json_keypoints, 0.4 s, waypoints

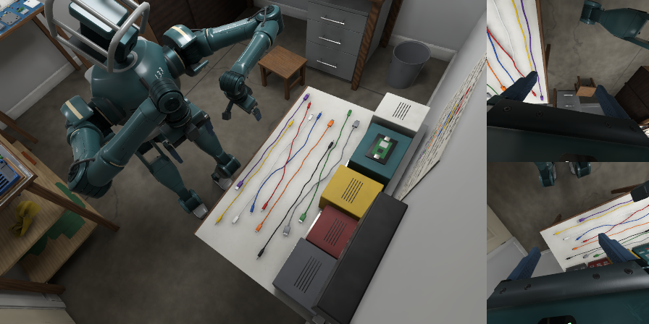R 415 -31 337, 0 0 -100, 0 100 0, 110. L 322 236 173, -16 26 -95, -99 -5 15, 110. Base. Camera 891 -155 982, -44 24 -86, 69 71 -15
{"right": {"points": [415.3, -31.2, 457.0, 415.3, -96.2, 337.1, 415.4, 33.8, 337.0]}, "left": {"points": [340.9, 204.4, 287.2, 257.8, 232.1, 182.5, 386.2, 239.1, 163.2]}, "base": [0.0, 0.0, 0.000]}

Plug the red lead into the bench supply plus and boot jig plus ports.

{"right": {"points": [415.3, -31.2, 457.2, 415.3, -96.2, 337.2, 415.4, 33.8, 337.2]}, "left": {"points": [340.4, 193.3, 283.7, 267.3, 235.5, 176.5, 394.8, 260.7, 178.2]}, "base": [0.5, 0.5, 0.000]}
